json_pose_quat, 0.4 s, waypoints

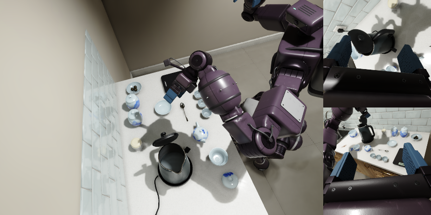R 419 -40 459, 24 96 -10, 97 -25 -5, 94. L 472 591 381, 36 62 -70, 7 -77 -64, 94. Camera 209 951 981, 39 -40 -83, -84 -53 -13
{"right": {"position": [0.419, -0.040, 0.459], "rotation": [0.425, -0.596, -0.441, -0.519], "gripper": 0.094}, "left": {"position": [0.472, 0.591, 0.381], "rotation": [0.341, -0.922, 0.031, -0.184], "gripper": 0.094}}

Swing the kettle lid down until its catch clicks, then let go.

{"right": {"position": [0.420, -0.041, 0.459]}, "left": {"position": [0.476, 0.632, 0.342], "rotation": [0.409, -0.908, 0.067, -0.058]}}
